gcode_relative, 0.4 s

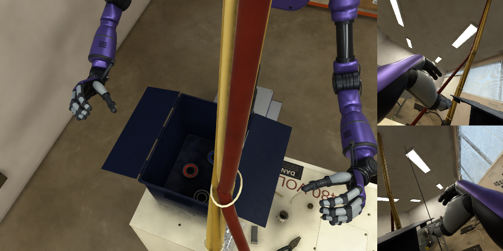R 874 -496 307, 57 82 0, 62 -43 65, 106, tips 26 16 218, 37 148 219, 7 147 219, -22 148 213, -48 152 191. L 955 483 308, 57 -82 1, -62 -43 -65, 105, tips 27 -16 218, 37 -148 219, 7 -147 219, -22 -148 213, -48 -152 191. Camera 1517 252 1532, -48 -23 -85, -36 93 -5

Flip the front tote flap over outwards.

M2
